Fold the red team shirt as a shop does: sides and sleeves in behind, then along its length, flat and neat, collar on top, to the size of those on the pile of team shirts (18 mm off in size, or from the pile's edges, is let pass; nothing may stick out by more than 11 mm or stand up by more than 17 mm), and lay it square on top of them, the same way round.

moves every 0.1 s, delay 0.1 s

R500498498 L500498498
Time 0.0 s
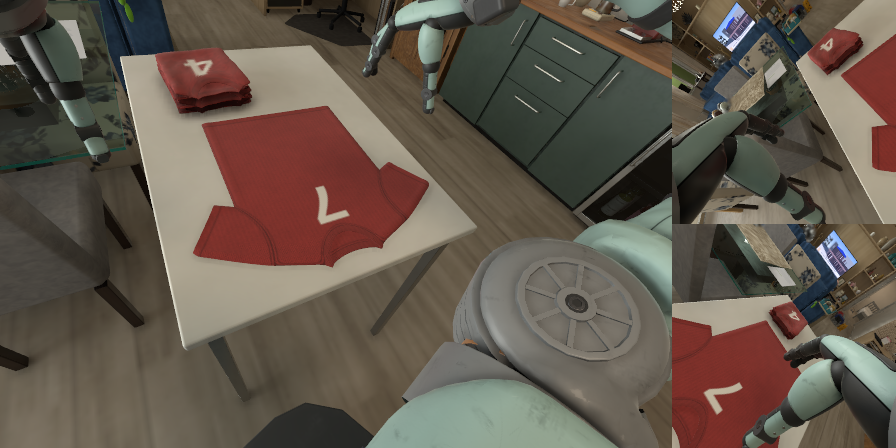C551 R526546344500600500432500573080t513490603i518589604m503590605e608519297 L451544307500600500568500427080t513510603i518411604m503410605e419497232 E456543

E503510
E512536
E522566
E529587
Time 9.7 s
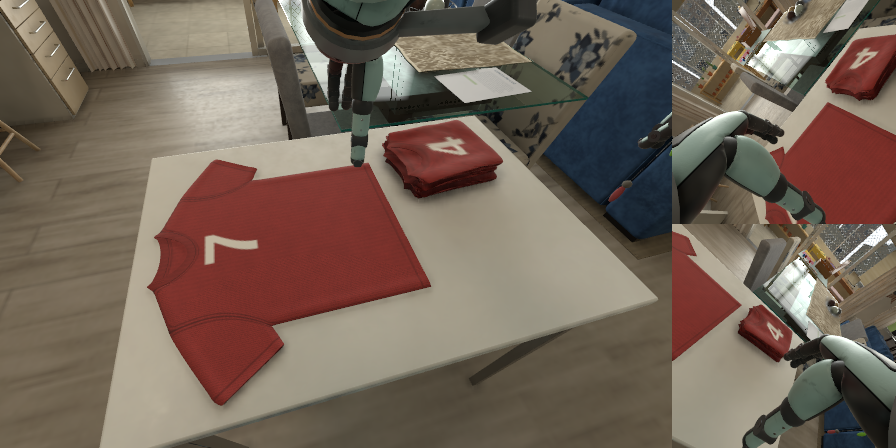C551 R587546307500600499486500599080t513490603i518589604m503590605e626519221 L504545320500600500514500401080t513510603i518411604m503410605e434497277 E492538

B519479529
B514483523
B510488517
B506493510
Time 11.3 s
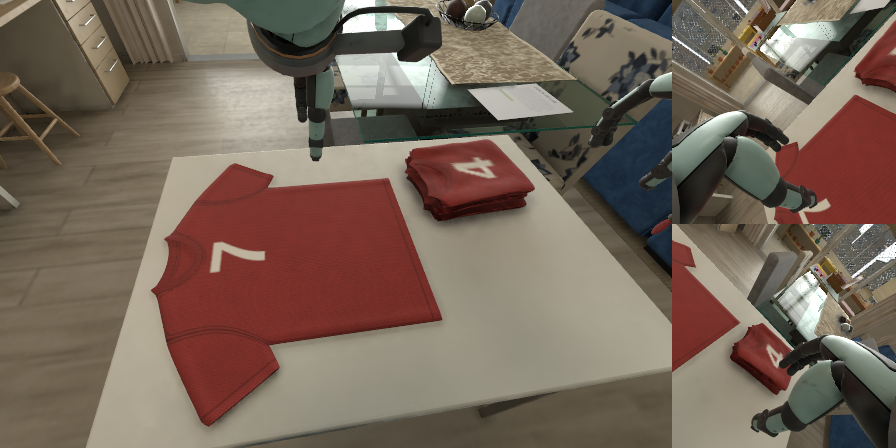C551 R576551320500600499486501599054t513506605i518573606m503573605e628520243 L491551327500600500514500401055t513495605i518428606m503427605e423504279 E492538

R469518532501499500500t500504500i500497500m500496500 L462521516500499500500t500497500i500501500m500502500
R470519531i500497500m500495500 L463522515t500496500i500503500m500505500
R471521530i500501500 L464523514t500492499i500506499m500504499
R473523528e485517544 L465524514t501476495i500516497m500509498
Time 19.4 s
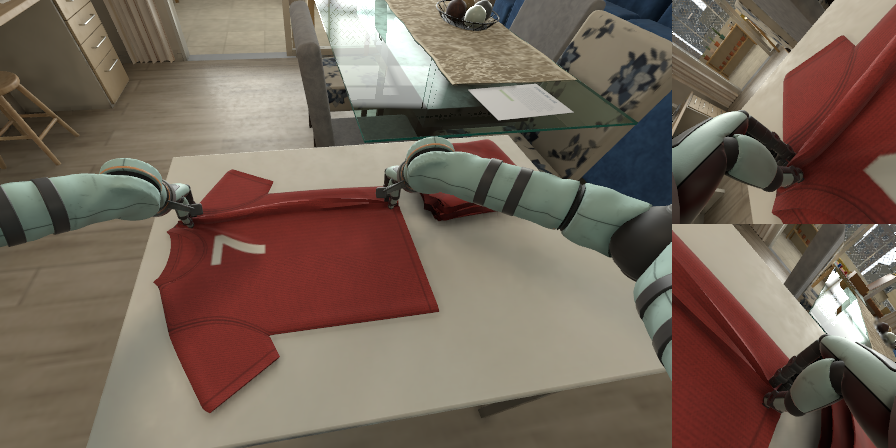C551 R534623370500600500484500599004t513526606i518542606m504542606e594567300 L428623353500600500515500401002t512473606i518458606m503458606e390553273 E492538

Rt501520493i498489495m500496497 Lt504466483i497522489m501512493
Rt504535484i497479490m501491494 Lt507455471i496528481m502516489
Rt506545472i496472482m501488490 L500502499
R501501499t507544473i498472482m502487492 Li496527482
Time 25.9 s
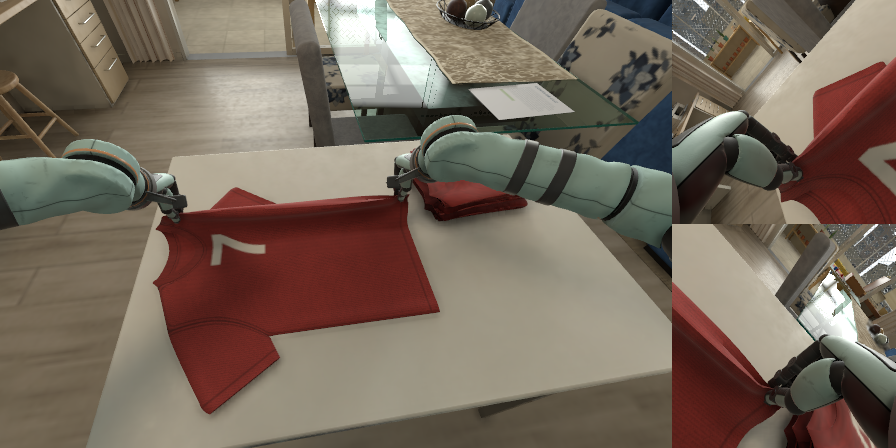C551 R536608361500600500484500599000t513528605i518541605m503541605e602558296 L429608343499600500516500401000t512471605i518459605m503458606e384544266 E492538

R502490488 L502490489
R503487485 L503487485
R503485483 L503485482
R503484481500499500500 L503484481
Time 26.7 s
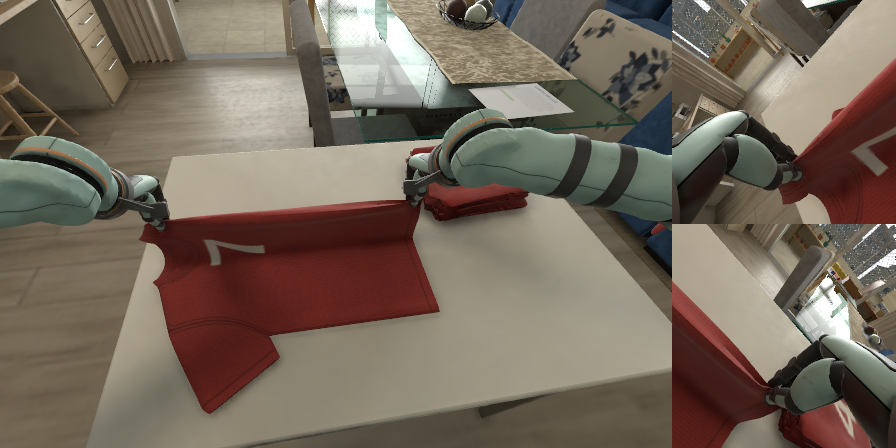C551 R538597346500600501484499599000t513528605i518541605m503541606e610550291 L431597329499600501516501401000t512471605i518459605m503458606e379536258 E492538

R503483480 L503483480e496488490
R503483479 L503483480e498486491
R504483479 L503483480e497489491
R504482479 L503482479
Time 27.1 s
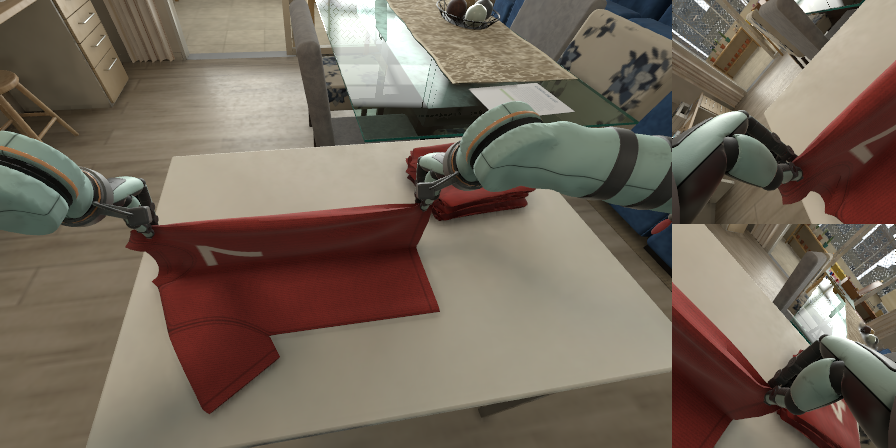C551 R539590338500600501484499599000t513528605i518541605m503541606e614545287 L432590321500600501516501401000t512471605i518459605m503458606e377531253 E492538

R503483479 L504483479
R503482480 L503483480
R503483481 L503483480
R503484481 L503483480
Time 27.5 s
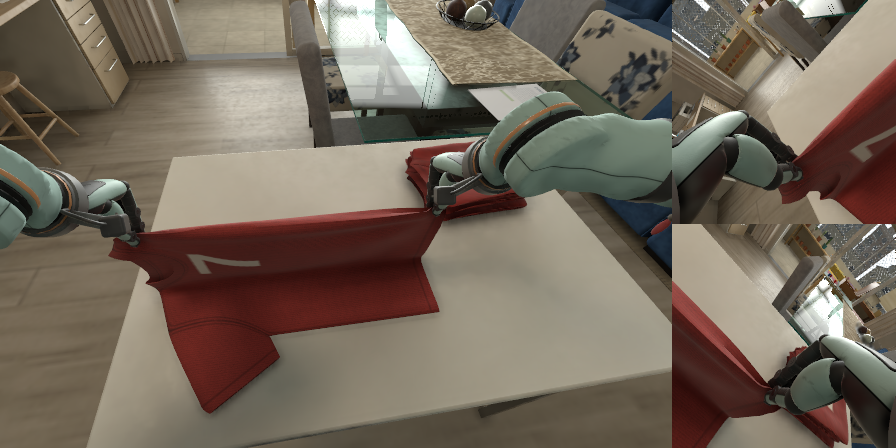C551 R541583329500600500484500599000t513528605i518541605m503541606e616539283 L434583312500600500516500401000t512471605i518459605m503458606e375527248 E492538

R503485481500500500500 L503484482
R503487484 L502487485
R502489487 L502490487
R501492491 L501492491
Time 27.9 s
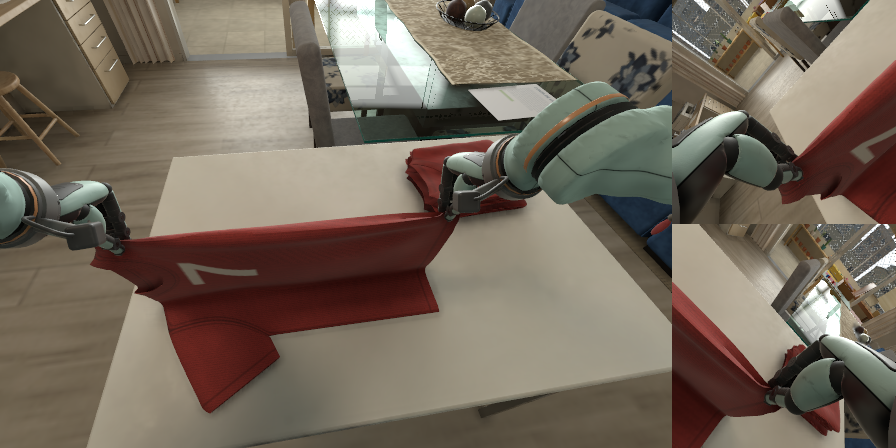C551 R542578322500600501484499599000t513528605i518541605m503541606e618535280 L435578306500600500516500401000t512471605i518459605m503458606e375524243 E492538

R501494494 L501494494
hold
hold
R500498499 L500498499
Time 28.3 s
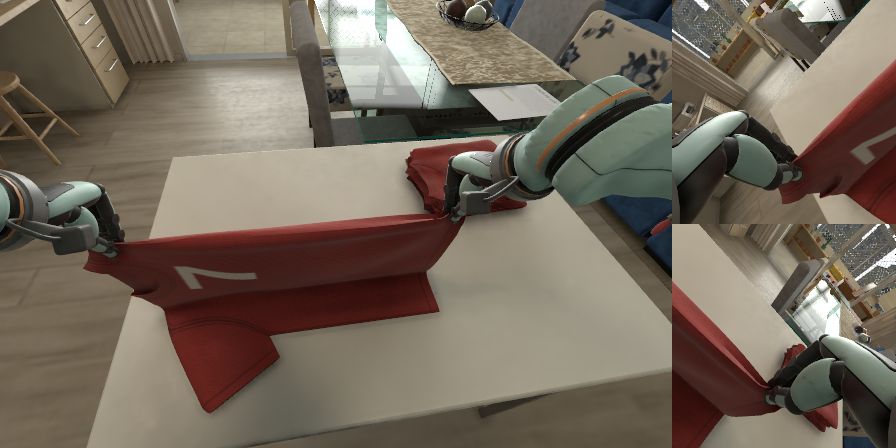C551 R542576321500600500484500599000t513528605i518541605m503541606e619534279 L435576304500600500516500401000t512471605i518459605m503458606e375523243 E492538

hold
hold
hold
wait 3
R500501500 L500501500
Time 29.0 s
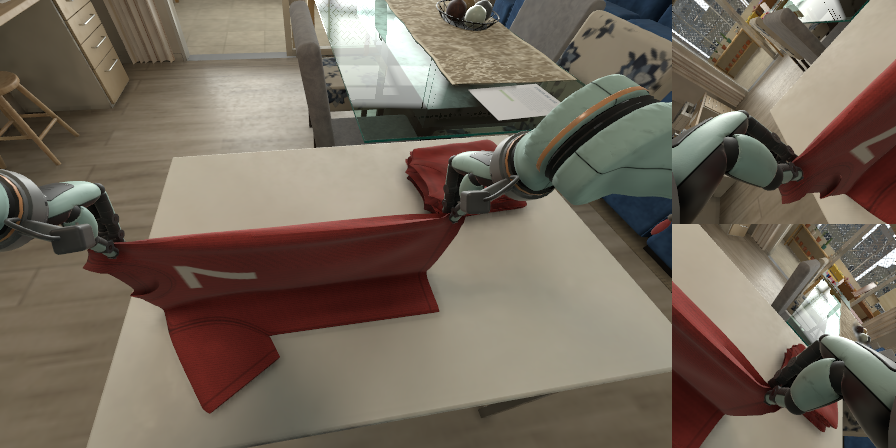C551 R542576321500600500484500599000t513528605i518541605m503541606e619534279 L435576304500600500516500401000t512471605i518459605m503458606e375523242 E492538

R500503501 L500503501499500500500
R500505502499500500500 L499505502
R499508504498500500500 L499508503499501500500
R499511506498500500500 L499511505498501500500
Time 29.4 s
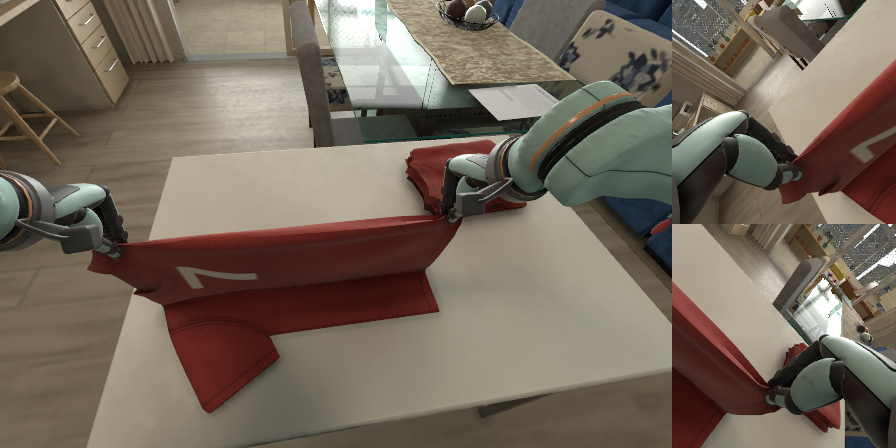C551 R542579323500600499484501599000t513528605i518541605m503541606e618535280 L435579305500600498516498401000t512471605i518459605m503458606e375525244 E492538

R499513508498501500500 L499513508498500500500
R498513510498501500500 L498514510498500500500
R498513511497500499500 L498514510497500499500
R498513511497500499500 L498513511497500499500
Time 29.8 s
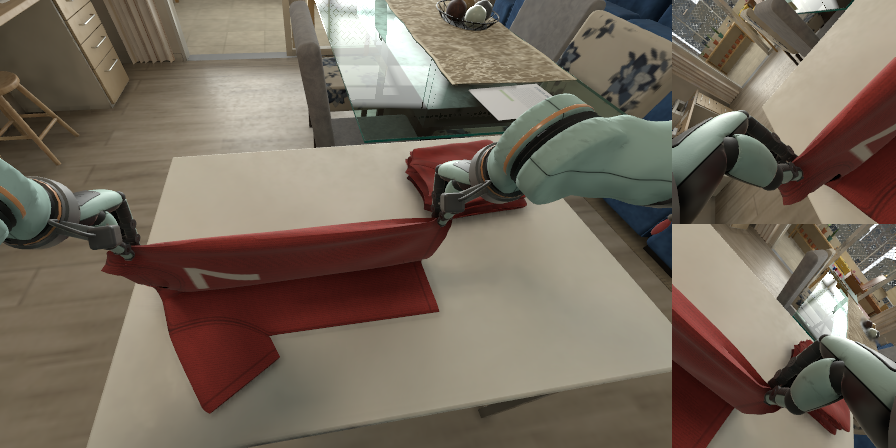C551 R541586327501600494485506599000t513528605i518541605m503541606e616540284 L434586310501600494515494401000t512471605i518459605m503458606e375528248 E492538

R498513512497500500500 L498512512497500500500
R498512513497500500500 L498512513497500500500
R498512513498500500500 L498512513498500499500
R498511513498500500500 L498512513498500499500
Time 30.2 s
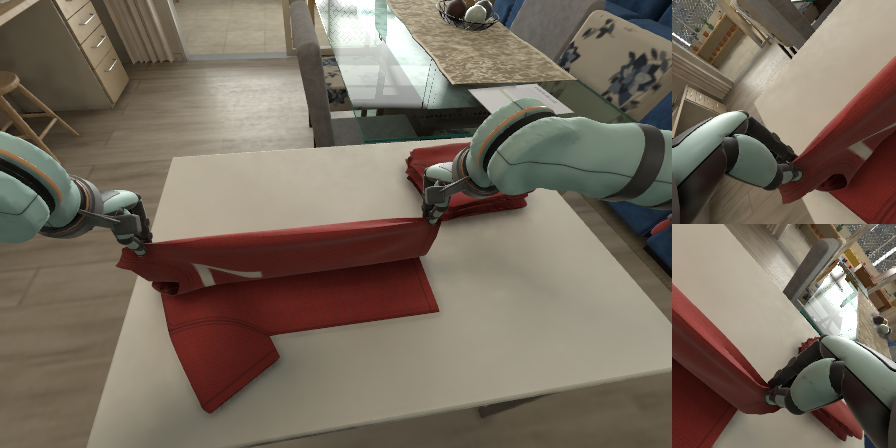C551 R540591332501599490485510598000t513528605i518541605m503541606e614543287 L433591315501599489515489402000t512471605i518459605m503458606e377530252 E492538

R498511514497500499500 L497511514497500500500
R498511514497500499500 L497511515497500500500
R498511514498500500500 L498511515498500499500
R498511514498500500500 L498510514498500499500
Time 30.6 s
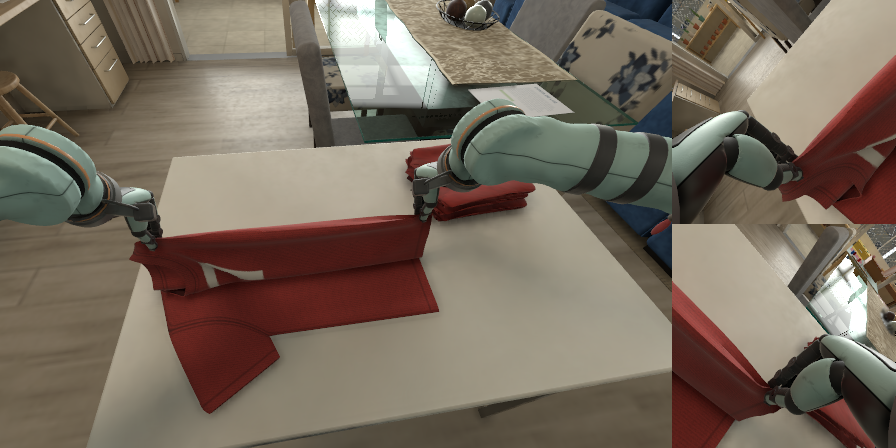C551 R539598339502599485485515598000t513528605i518541605m503541605e610548291 L432598322503599484515484402000t512471605i518460605m503458606e379535258 E492538

R498510514497500499500 L498510514497500500500
R498510514497500499500 L498510514497500500500e508504513
R498510514497500500500 L497510513498500499500
R498510514497500500500 L497510513497500499500
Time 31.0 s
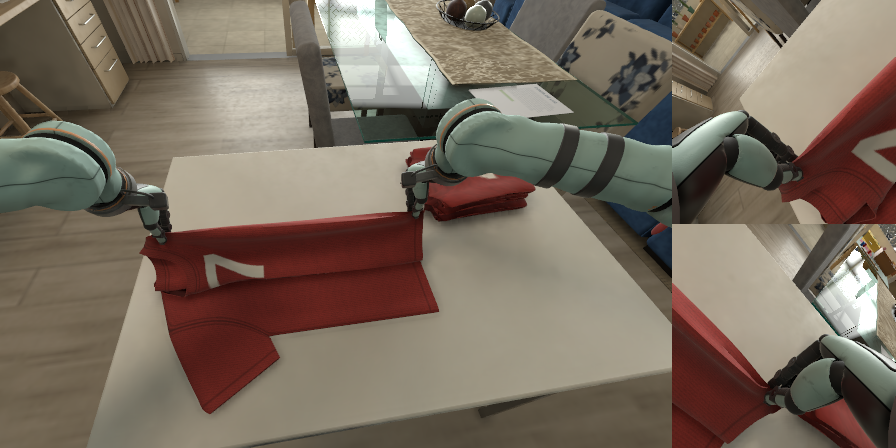C551 R538602345503598480485520597000t513528605i518541605m503541605e607551294 L431602328503598480515480403000t512471605i518460605m503458606e381536262 E492538

R498510513497500499500 L498510513496500500500
R498509513496500499500 L498510513496500500500
R498509513495500499500 L498509513496500499500
R498509512495500499500 L498509513495500499500
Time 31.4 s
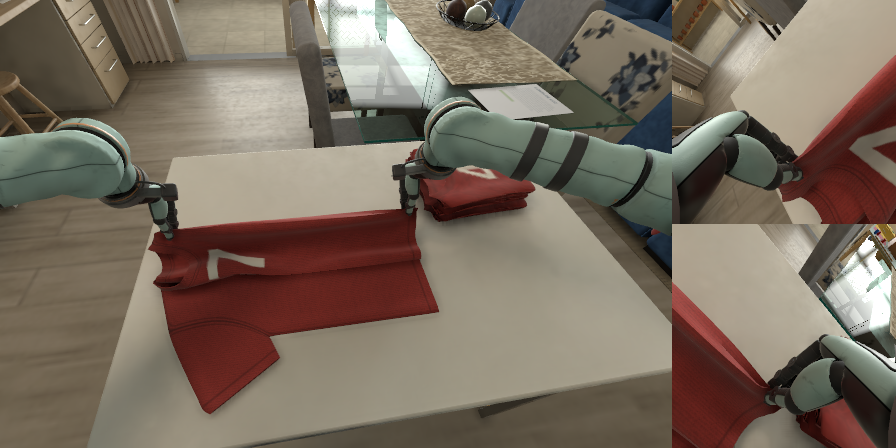C551 R537608351504596474485527595000t513528605i518541605m503541605e601554297 L430608334504596473515473405000t512471605i518460605m503459606e384540267 E492538

R498509512496500500500 L498509513495500499500
R498509513496500500500 L498509513496500500500
R498509513495500499500 L498508513496500500500
R498508513495500499500 L498508513495500499500
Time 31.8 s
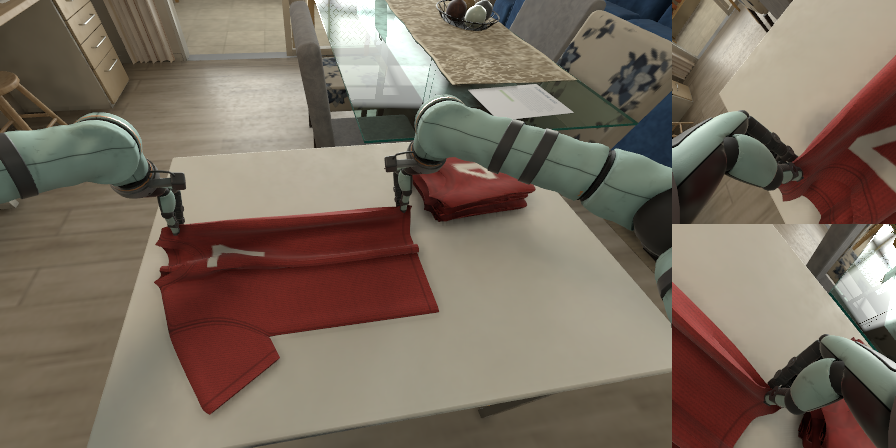C551 R536613358505593465486536592000t513528605i518541605m503541605e593558302 L429613341505593465514465408000t512471605i518460605m503459606e390544273 E492538

R498507514496500499500 L498508513495500499500
R498507514496500499500 L498507514496500500500
R498507515496500499500 L498507515497500500500
R497506515497500499500 L498507515497500499500
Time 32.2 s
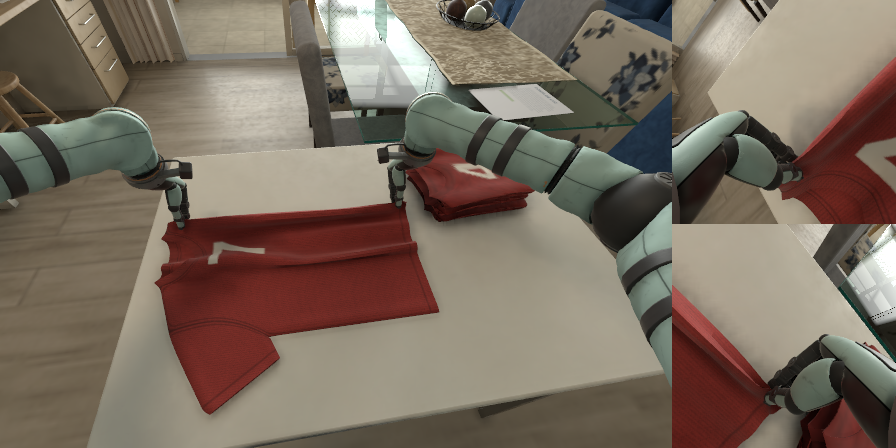C551 R535617365506590458486543589000t513528605i518541605m503540605e584560305 L428617347506591458514458410000t512471605i518460605m503459606e397549279 E492538

R497506516497500499500 L497506515496500499500
R498505515497500500500 L497505515496500500500
R498505514497499500500 L498505515497500500500
R498503512498500499500 L499504512498500500500
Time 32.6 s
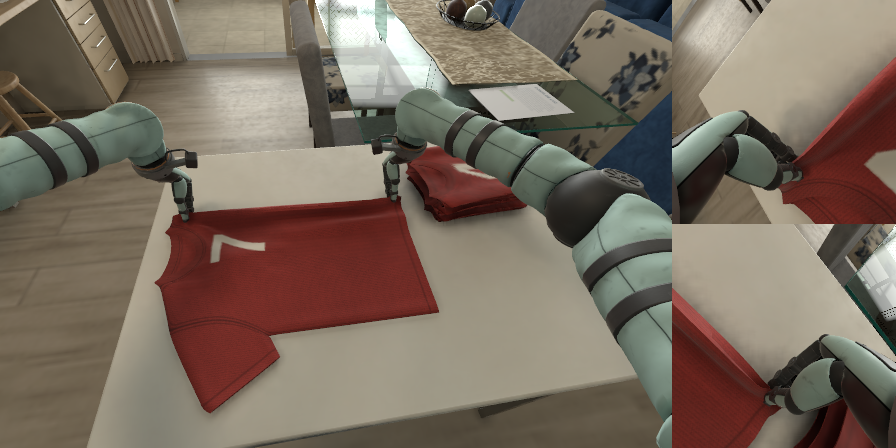C551 R534620371507588453486547587000t513528605i518540605m503540605e575562307 L427620354508588453513452413000t512472605i518460605m503459606e404552283 E492538

R499502509499500499500 L499502509499500500500
R499500505499500499500 L499500505499500500500
R499500502 L499500502
L500499500
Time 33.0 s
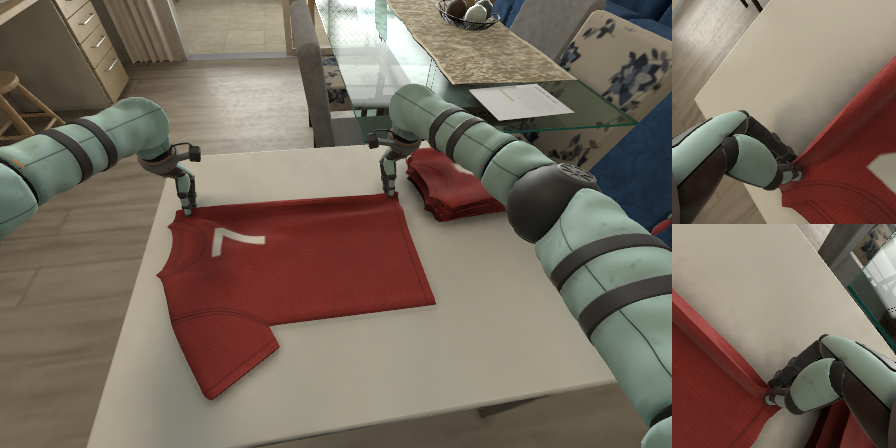C551 R533621375508586450487550585000t513528605i518540605m503540605e564562309 L427621358508586450513450415000t512472605i518460605m503459606e412556287 E492538

hold
hold
hold
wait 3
R501498496
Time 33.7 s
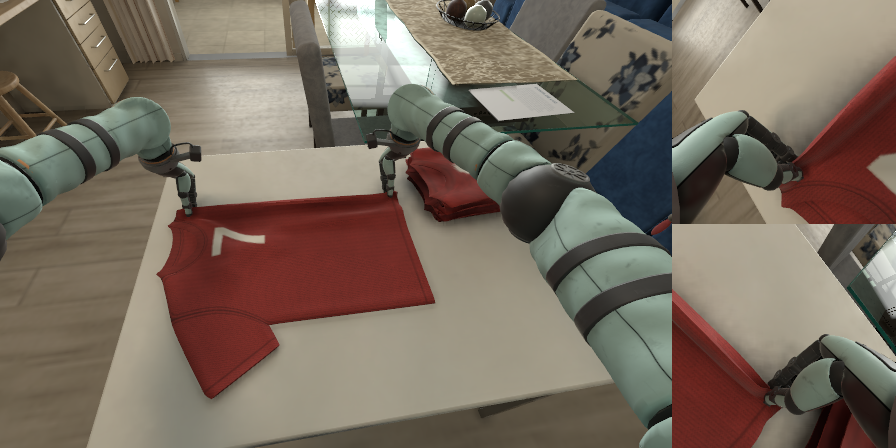C551 R533621376508587451487550586000t513528605i518540605m503540605e562562309 L426621358508587450513450414000t512472605i518460605m503459606e413556288 E492538

hold
hold
hold
Rt506542475i496475484m501488492 Lt506459476i497524485m502514491
Rt503526489i499491495m500499497 Lt503476489i499509494m501503496
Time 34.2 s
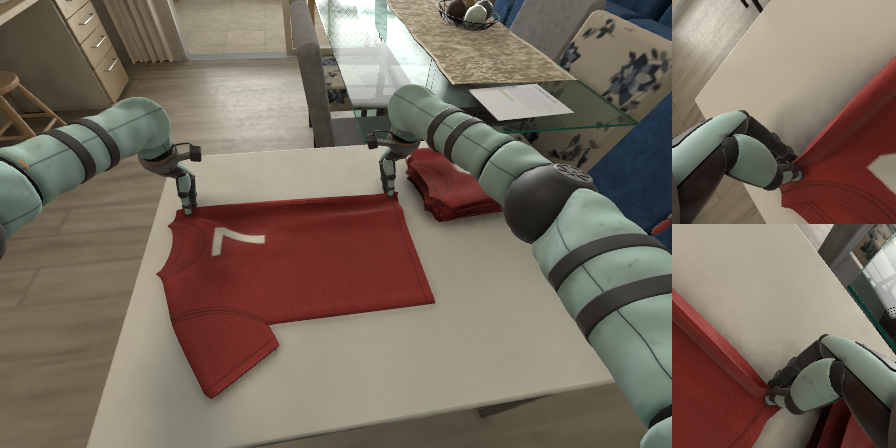C551 R533621375508587451487550586000t513528605i518540605m503540605e563562309 L426621358508587450513450414000t512472605i518460605m503459606e413556288 E492538

Rt500503498i500510501m500512500 Lt501497498i500491500m500489499
Rt500495499i500515500m500514500 Lt500506500i500482502m500486500
Rt499492499i499516499m500514500 Lt499509500i498484500m500486500
Rt499490500i498512499 Li498488499
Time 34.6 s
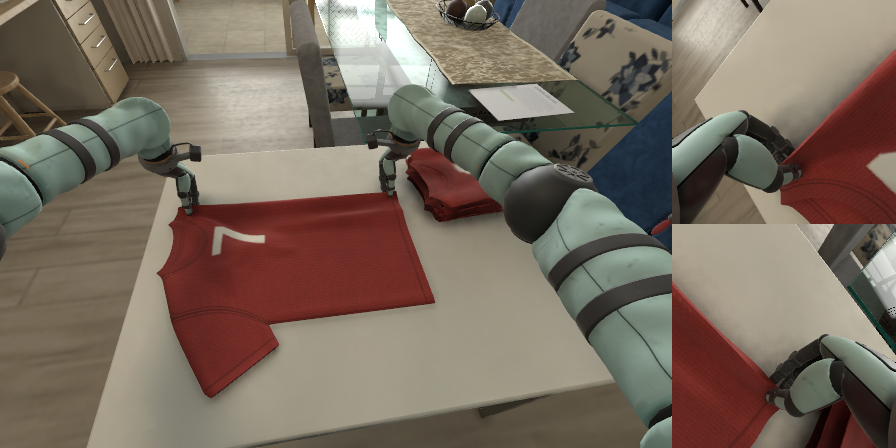C551 R533621375508587451487550586010t513528604i519551605m503552605e563562309 L426621358508587450513450414011t513472604i519448606m503448605e413556288 E492538

Rt500496500i499504500m500503500 Lt500504500i499497499m500497500
Li500501500m500501500
Ri500498500
Ri500498500m500499500
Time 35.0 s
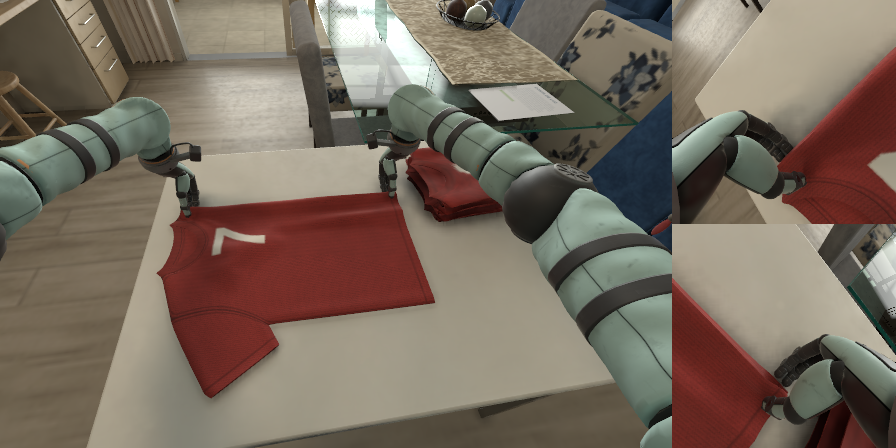C551 R533621375508587451487550586023t513522604i517558605m503557605e563562309 L426621358508587450513450415023t513478604i518443605m503443605e413556288 E492538

hold
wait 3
R500496498 L500496498
R500493499 L500493500501499500500
R500488501502500501500 L500489502502499501500
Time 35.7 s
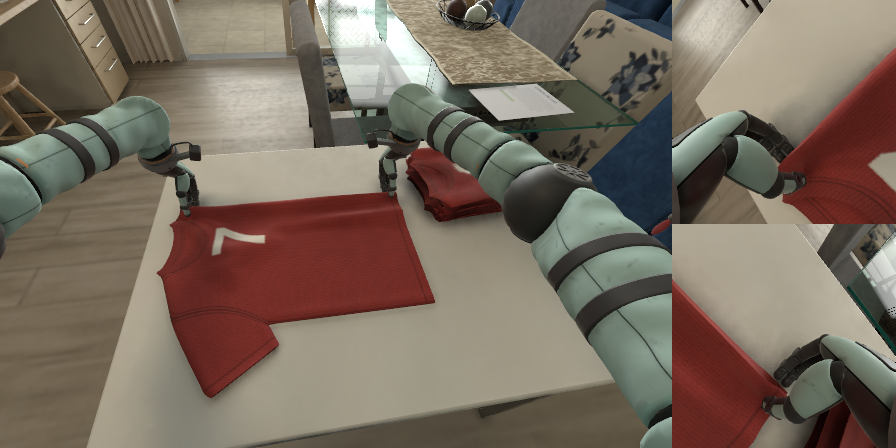C551 R533620376508587451487550586021t513522604i517556605m503556605e562561309 L426620359508587451514450414022t513478605i518444605m503444605e413555288 E492538

R500484502503499501500 L499485502503500501500
R500482501504499501500 L500482501504500501500
R500482499506500501500 L500482499506500501500
R501483497507500501500 L500483498507500501500
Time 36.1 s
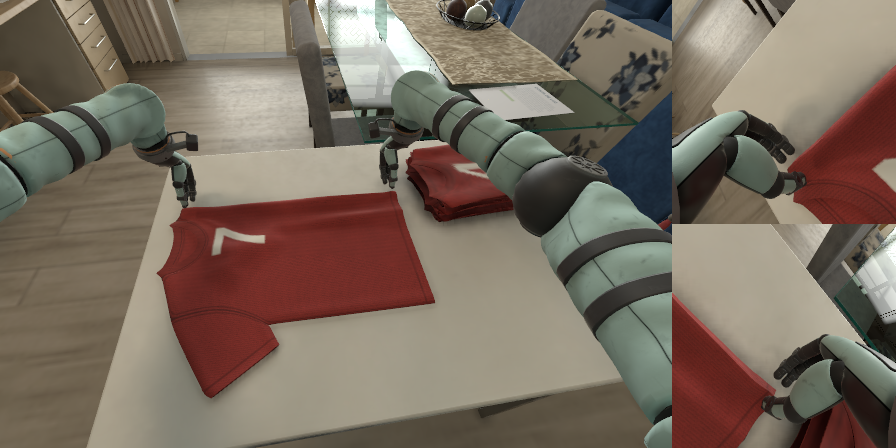C551 R533614377507590457485544589021t513522604i517556605m503556605e568559309 L426614360507590457515456411022t513478605i518444605m503444605e409551286 E492538

R501484496507500501500 L501484497507500501500
R501486497506500501500 L501486496506500501500
R501490497505500501500 L501489497505500500500
R500494497 L500493498
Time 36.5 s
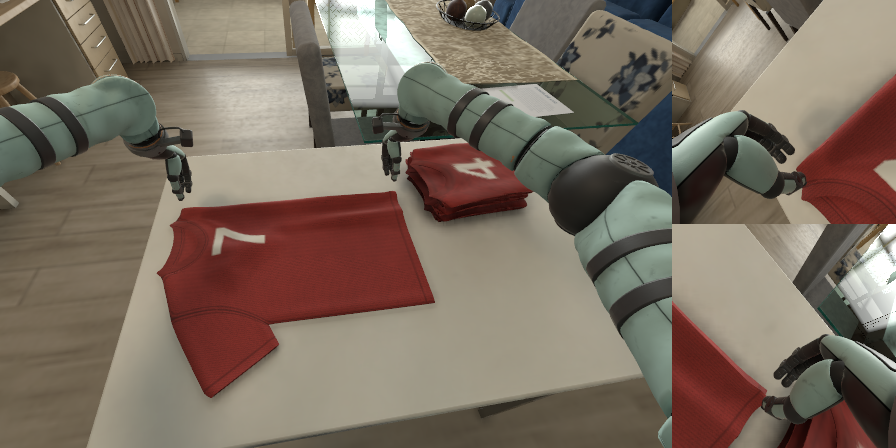C551 R533609377506593465485536592021t513522604i517556605m503556605e574557308 L426609360505593465515464408022t513478605i518444605m503444605e404548284 E492538

R500497498501500501500
L501499498500500500500
L501499498
hold
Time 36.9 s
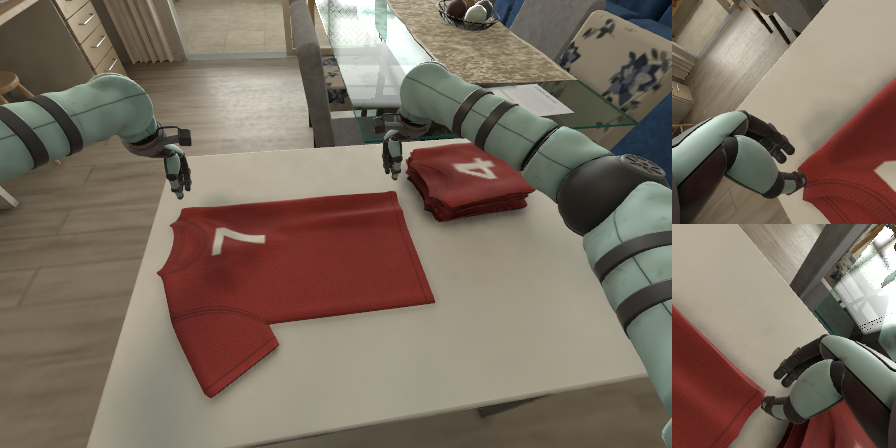C551 R533608377505594466484534593021t513522604i517556605m503556605e577557308 L426608360505594466515465407022t513478605i518444605m503444605e403547283 E492538

R500498498
hold
R500498499
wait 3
R500498495t500494500i500507500m500507500e501498500 L501498495501500500500t500505500i500494500m500494500
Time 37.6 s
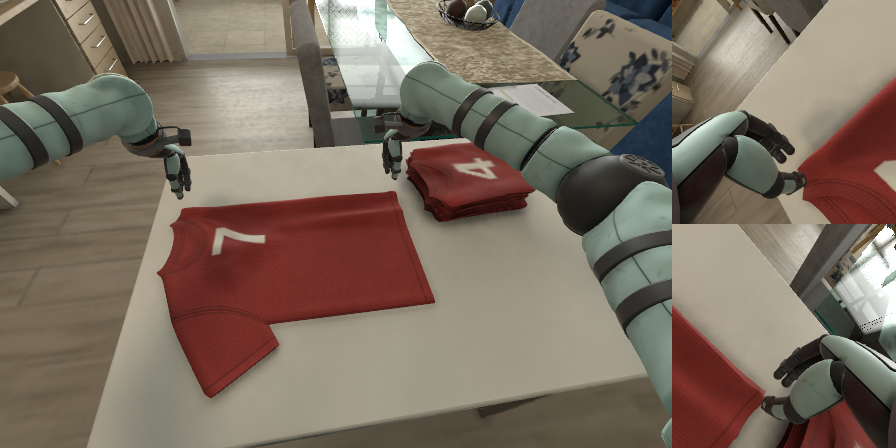C551 R533608377505594466484534593021t513522604i517556605m503556605e576557308 L426608360506594466515465407022t513478605i518444605m503444605e403547283 E492538

R501498490501500500500t500488500i500512500m500512500 L501498491502500500500t500511500i500489500m500489500e494495496
R502498484503501501500 L502497485503500501500t500511500i500489500m500489500e488493491
R503498479504501501500i500507500 L504497478504500501500e484494488
R504498472505500501500 L504499471505500501500
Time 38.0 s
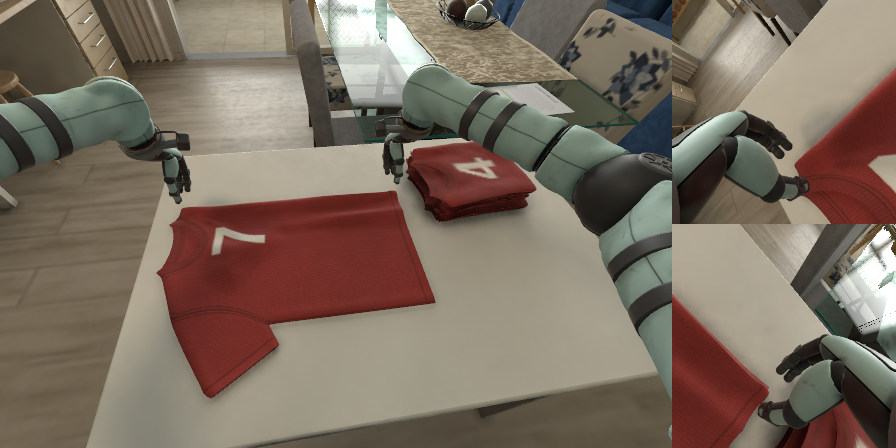C551 R534608373505595469485532594040t513513604i517566605m503566605e582556306 L427608356505595469515468406038t513486605i518435605m503435605e399545280 E492538

R503497467506500501500 L504498467506500501500
R504499463506500501500 L506498464507500500500
R505499462506500501500 L506499463507500500500
R505500462507500502500 L506500462507500501500
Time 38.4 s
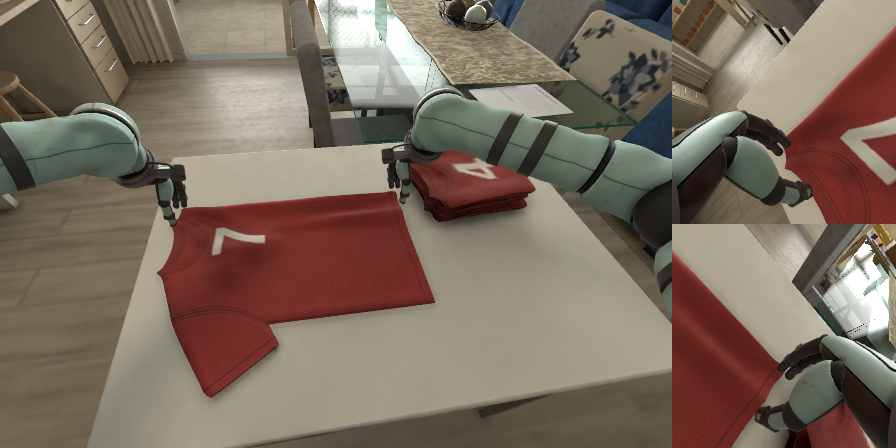C551 R535608360504597478485522596045t513510604i517568605m503568605e596555301 L429608343503598478516478404045t513489605i518432605m503432605e388541271 E492538

R506501462507500502500 L506500462507500501500
R507504460506500501500 L506504460506500501500
R506507460506500501500 L506508460506500501500
R505511464506500501500 L506511463506500501500
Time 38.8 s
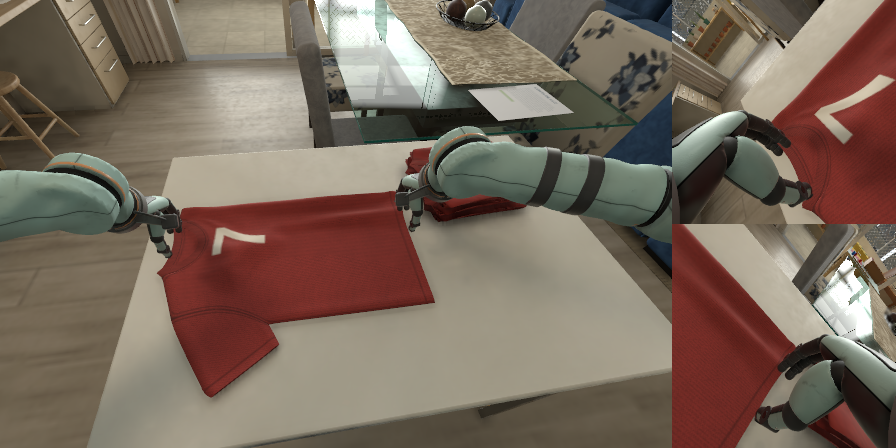C551 R538609344502599489484511598045t513510604i517568605m503568605e608554293 L431609327502599490516490402045t513489605i518432605m503432605e380540261 E492538

R505514469505500501500 L505513469505500501500
R503515477504500501500 L503514478504500500500
R502514486503500500500 L502514486503500500500
R501512492502500500500 L501512491e500507501
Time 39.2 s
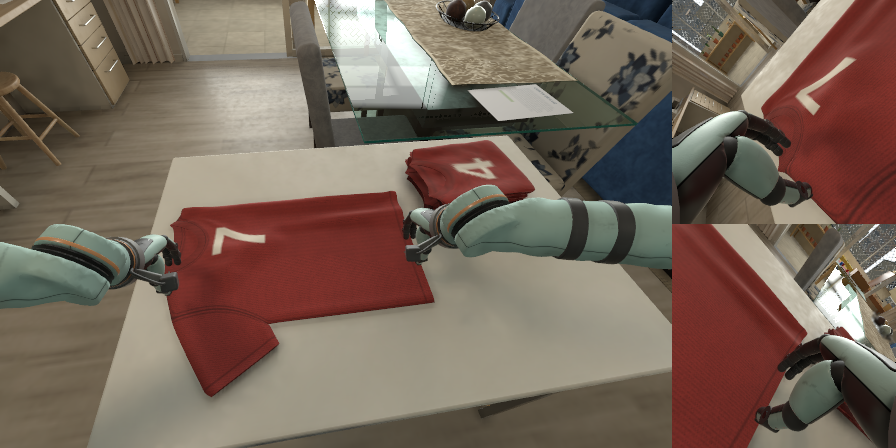C551 R540616331500600498484502599045t513510604i517568605m503568605e614558286 L434616314501600499516499401045t513489605i518432605m503432605e376545256 E492538

R501509495 L501510495501500500500e501505503
R501504497 L501504498
L500500498
hold
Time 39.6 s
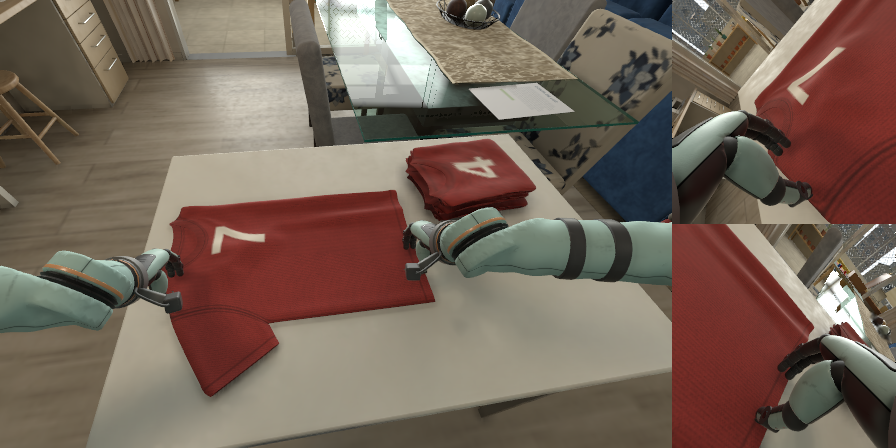C551 R540619329500600500484500599045t513510604i517568605m503568605e615560285 L434619312501600500516500401045t513489605i518432605m503432605e376546256 E492538

hold
hold
hold
R500499500 L500499500
R500499501 L500499501
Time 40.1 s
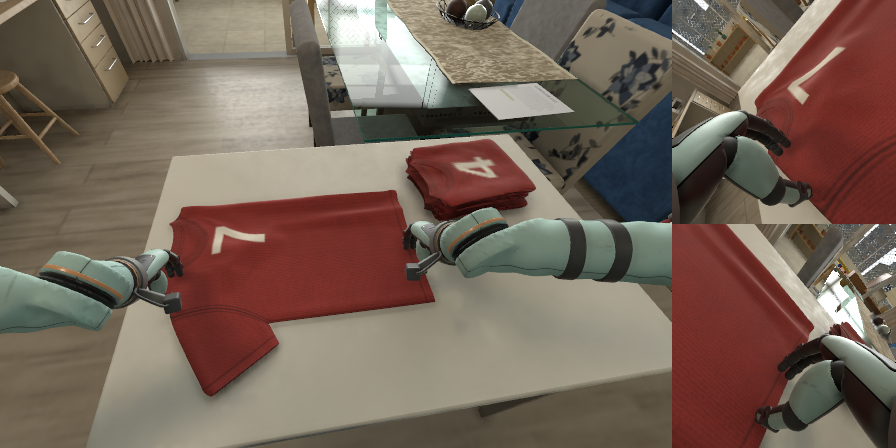C551 R540619329500600499484500599045t513510604i517568605m503568605e615560285 L434619312501600500516500401045t513489605i518432605m503432605e376546256 E492538

R500499500
hold
hold
R500501499 L501501499
R500504498 L501506499
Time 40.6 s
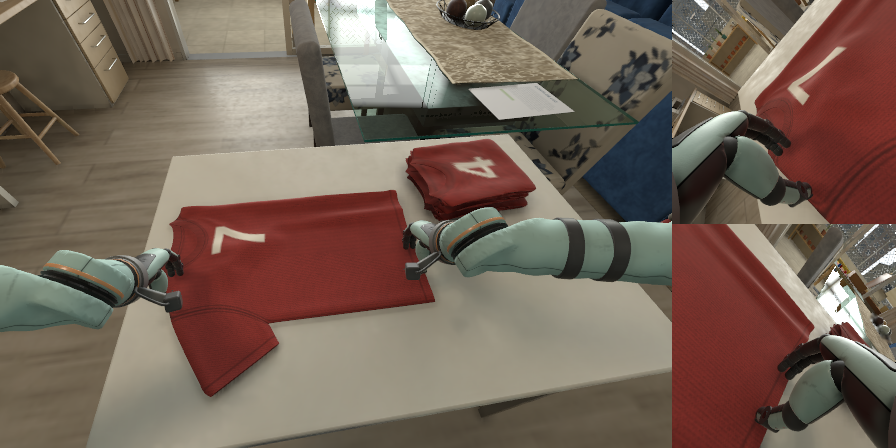C551 R540620329500600499484500599045t513510604i517568605m503568605e614560285 L434619312501600500516500401045t513489605i518432605m503432605e377546256 E492538

R500505498 L501508499
L501507499
R501501499 L500505499
L500504499
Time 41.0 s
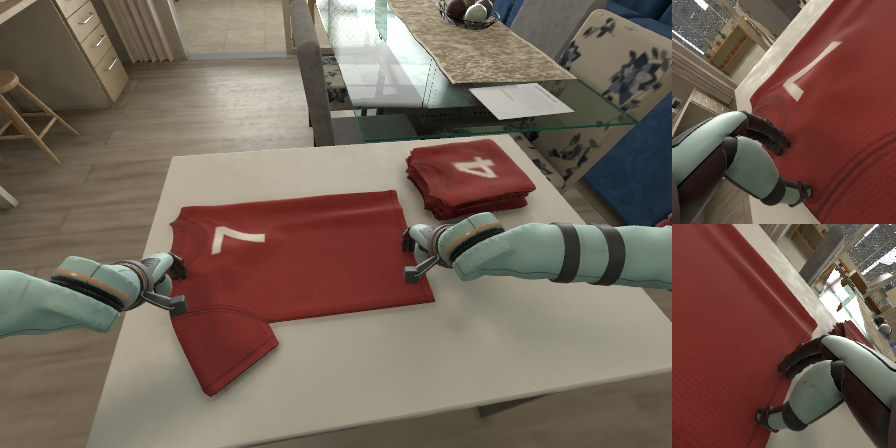C551 R540622329500600499484501599045t513510604i517568605m503568605e614561285 L434623312501600500516500401045t513489605i518432605m503432605e377548257 E492538

R500500499 L500503499m500499500
R499501500 L500502499i500499500
hold
L500501499m501499501
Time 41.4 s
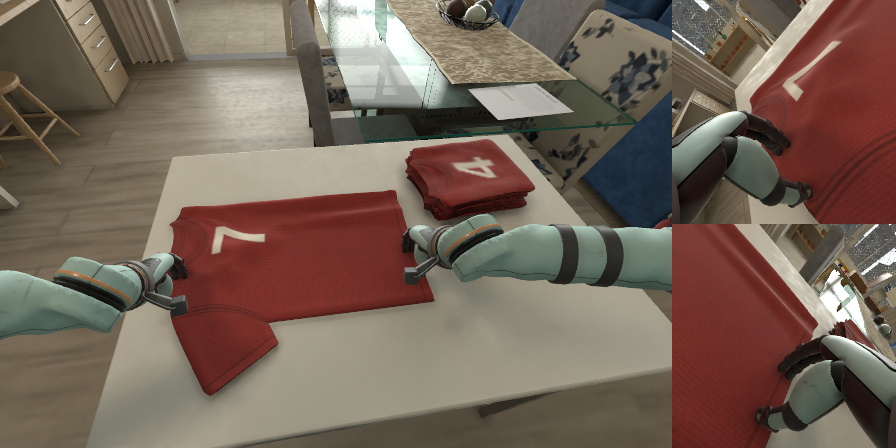C551 R540623329500600500484500599045t513510604i517568605m503568605e614562286 L434623313500600501516500401045t512490604i518432605m503432605e377548258 E492538

R500499499 Lt501500500
R500500499
Li499499500m500498501
R500500499 L500500499
hold
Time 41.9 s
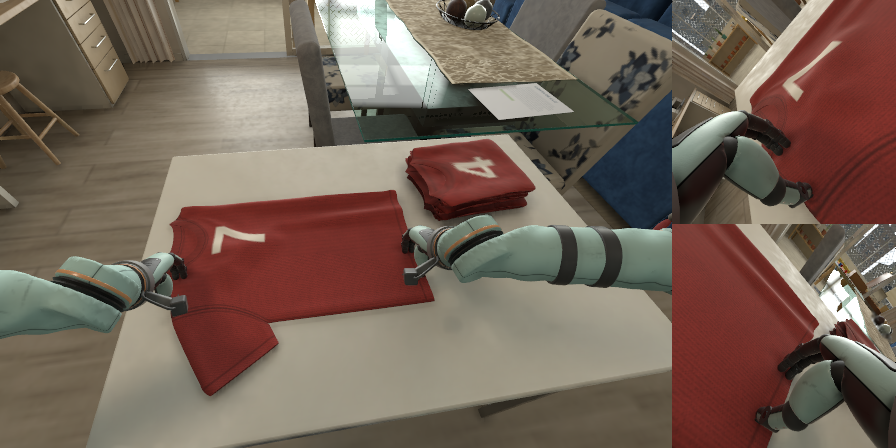C551 R540623329500600500484500599045t513510604i517568605m503568605e614562285 L434623313500600501516501401046t513490604i517431606m504432605e377548257 E492538

Li500499501
hold
Rt500500501m500501501 Lt500501500
hold
L500501499
R500501499
Ri501500500 Li501499499
hold
Ri501500501
Rm501500500 L500501499
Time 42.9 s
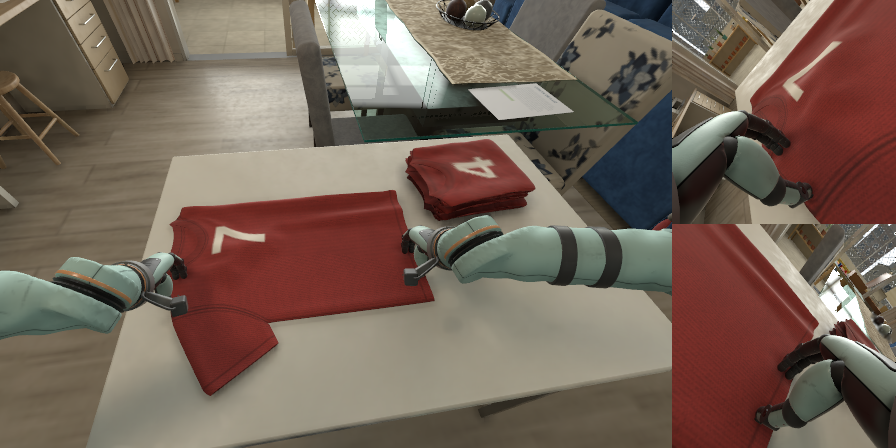C551 R540623329500600500484500599045t513510605i518568606m503569605e614562285 L434623313500600501516501401046t513490604i518431605m504432605e377548257 E492538

R500500500
Rt500500499 Lt500500501
hold
Ri499501499 Lm500498500
Li500501500
Rm500501500 Lt500501500
R499500499 Lm500499500
R499500500t500506500i500495500m499495500 L499502500t500496499i500505500m500504500
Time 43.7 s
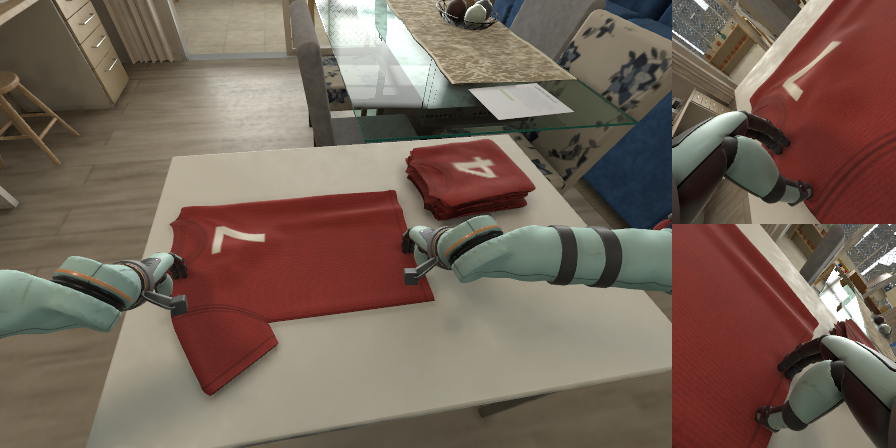C551 R540623329500600500484500599045t513510604i517568605m504568605e614562285 L434623313501600500516500401046t513489605i518431605m504431605e377548257 E492538

R499500501m499495500 L499502501m500505500
R499501502i500495500 L499501502i500505500
R499501502t500504500i500495500m500495500 L499501502t500495500i500505500m500505500
R500501502i500496500 L499501502m500505500
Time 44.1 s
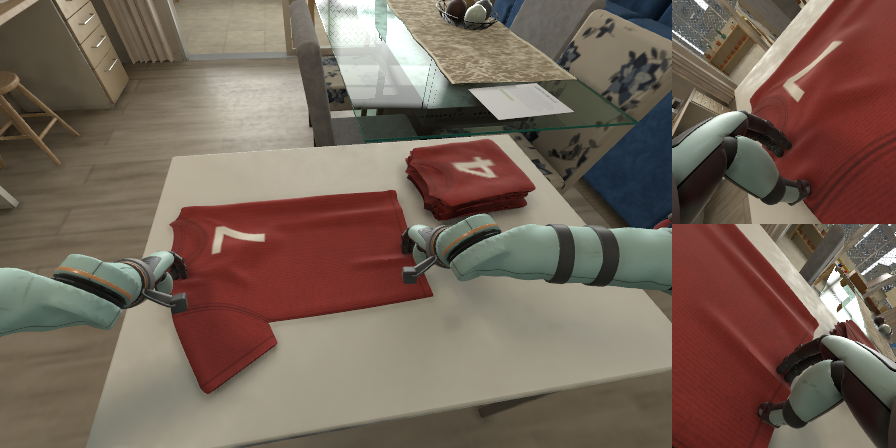C551 R540623330500600500484500599036t513515604i517564605m503564605e614562286 L434623314501600500516500401039t513487604i518436605m504435605e377548258 E492538

R500501503t500503500i500496500m500496500 L499501502t500496500i500504500
R499501503t500504500i500496500m500496500 L499501503t500496500i500504500m500504500
R499501503i500496500m500496500 L499501503t500495500i500504500m500504500
R500501503t500504500i500496500m500496500 L500501503i500504500m500504500
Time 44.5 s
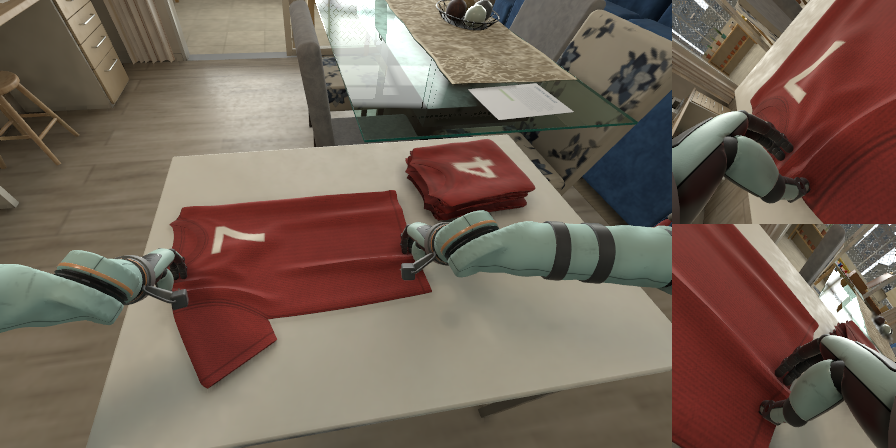C551 R539623332500600500484500599027t513518604i517558605m503558604e613563287 L434623315501600500516500401030t513484604i518442605m504441605e377548258 E492538

R500501503i500497501m500497501 L500502503t500495500i500504500m500504500
R500502503t500504501i500497501m500497501 L499502503t500495500m500504501
R500502503t500504500i500496500m500496500 L499502502t500495500i500503501m500504501
R500501503t500505500i500495500m500496500 L499502503t500494500i500503501m500504501
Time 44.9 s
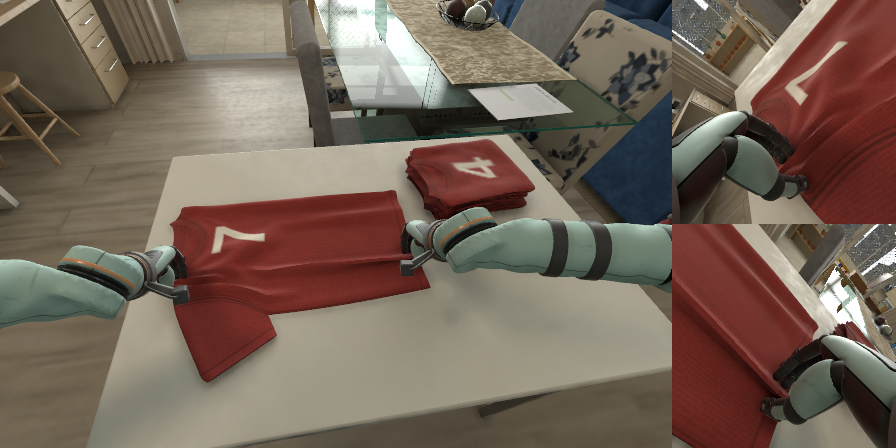C551 R539623333500600500484500599020t513520605i517553605m503553605e613563287 L434623317501600500516500401023t513481605i518446605m504446605e378548259 E492538

R499501503t500506500i500495500m500496501 L499502503t500494500i500504500m500505500
R499501503i500495500m500496501 L499501503500500501500t500494500i500505500m500505500
R500501503t500505500i500495500m500496500 L499502503t500494500i500505500m500505500
R500501503t500506500i500495500m500495500 L499502502t500494500i500505500m500505500
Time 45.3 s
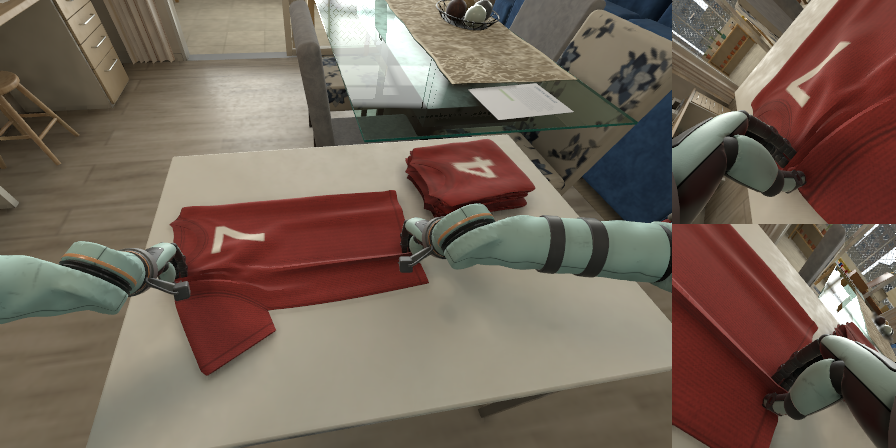C551 R539623334500600499484501599010t513525605i517548605m503548605e612563287 L433623318500600500516500401012t513476605i518451605m504452605e378548259 E492538

R499501503t500506500i500495500m500495500 L499501502t500493499i500505500m500505500
R499501503t500506499i500495499m500496500 L499502503t500493500i500505500m500505500
R500501503t500507499i500495499m500495500 L499502503t500493499i500505499m500505499
R500501503t500503499i500495499m500495500 L499501502t500497499i500506498m500506499
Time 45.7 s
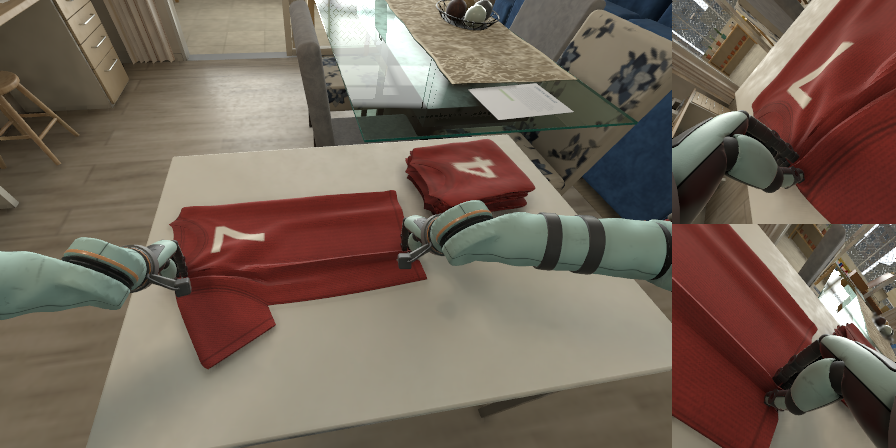C551 R539623336500600499484501599002t512528605i517543605m503543605e612563288 L433623319500600500516500401004t512474606i518456606m504457606e378548260 E492538

Rm500495500 L499502501t501488497i499506498m500503499
Rt502520493i499490496m501495497 L499502500t503472488i498516493m500508495
Rt504537483i498481490m501490494 Lt506458477i496524486m501512492
Rt507547471i497474482m502487490 Lt507455472i497528482m502515490
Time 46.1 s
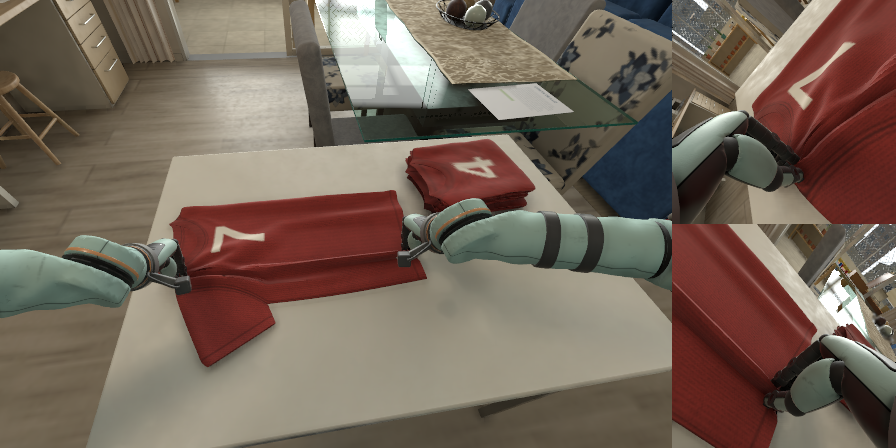C551 R539623336500600499484501599001t513527605i518540605m504541605e611563288 L433623320500600500516500401001t512472605i517459605m502458605e378548260 E492538

Ri497474483
Rm501485490 Lm502515491
hold
Lt507456472i496528482
hold
Lm502516490
